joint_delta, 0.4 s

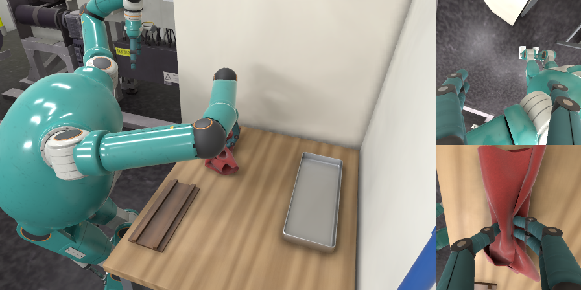R joints 121 41 -76 92 -81 91 -85, 494 2 914, 0 0 -100, 96 -29 0, 18, tips 0 -20 146, 12 16 147, -12 16 147. L joints 104 128 -28 133 -30 113 -38, 197 328 1099, -11 -1 -99, 0 -100 1, 126, tips 0 75 145, 12 -74 147, -12 -74 147. Torso joints 383. Base. Camera 340 -891 1583, 12 79 -60, 99 -14 1

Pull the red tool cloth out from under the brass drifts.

R502500501500502502501482t500524488i500479492m500479492 B500500500
